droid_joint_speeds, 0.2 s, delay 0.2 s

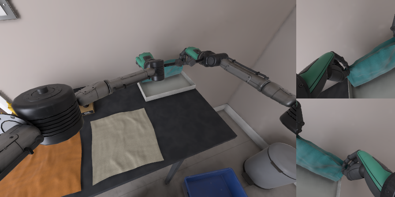R joints 64 46 -62 63 73 -17 -1, 738 -300 107, 47 16 -87, 85 17 49, 0, tips 17 42 123, 22 55 122, 4 45 115, -10 42 60, -22 40 55. L joints 79 -9 -90 47 8 -63 93, 701 -97 114, 49 3 -87, -85 -18 -49, 0, tips 18 -42 123, 22 -56 124, 4 -44 114, -10 -40 66, -21 -39 60. Torso joints 258. Base. Head -9 41. Camera 130 -13 511, 67 -11 -74, -15 -99 2

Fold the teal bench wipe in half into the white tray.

[-0.02, -0.13, -0.01, -0.19, 0.11, 0.10, -0.23, 1.00, 0.000, 0.000, 0.000, 0.000, 0.000, 0.000, 0.000, 0.000, 0.000, 0.000, 0.000, 0.000, 0.000, 0.000, 0.000, -0.07, -0.11, -0.02, -0.28, -0.06, 0.18, 0.05, 1.00, 0.000, 0.000, 0.000, 0.000, 0.000, 0.000, 0.000, 0.000, 0.000, 0.000, 0.000, 0.000, 0.000, 0.000, 0.000, 0.000, 0.000, 0.000, 0.00, 0.00, 0.00]
